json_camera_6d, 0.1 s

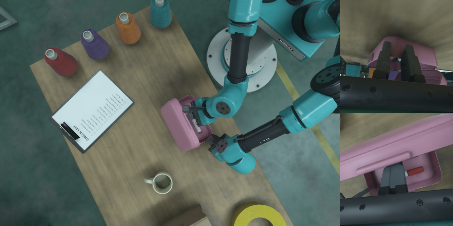R 76 17 980, -61 28 74, -29 -95 12, 0. L 182 117 1076, -38 -28 88, -71 70 -9, 20. Camera 1128, 1 -12 -99
{"right": {"position": [0.076, 0.017, 0.980], "rotation": [-0.739, 0.141, -0.659, -0.291, -0.949, 0.123], "gripper": 0.000}, "left": {"position": [0.182, 0.117, 1.076], "rotation": [0.590, 0.664, 0.460, -0.714, 0.695, -0.087], "gripper": 0.020}}

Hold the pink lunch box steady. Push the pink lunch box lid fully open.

{"right": {"position": [0.038, 0.033, 0.974], "rotation": [-0.739, 0.142, -0.658, -0.291, -0.949, 0.122], "gripper": 0.000}, "left": {"position": [0.182, 0.117, 1.081], "rotation": [0.594, 0.664, 0.454, -0.715, 0.695, -0.081], "gripper": 0.020}}
